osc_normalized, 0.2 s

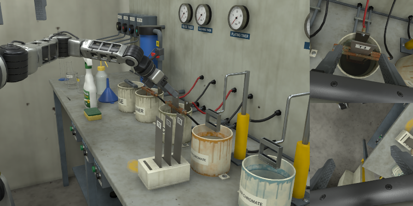R 277 34 513, 0 0 -100, 0 100 0, 110. L 397 640 203, 50 49 -71, 70 -71 0, 72. Camera 739 -478 547, -32 89 -32, 94 34 0

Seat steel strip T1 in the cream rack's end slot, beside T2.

[0.000, 0.000, 0.000, 0.000, 0.000, 0.000, -1.00, 0.068, 0.068, -0.095, 0.000, 0.000, 0.000, -0.31]
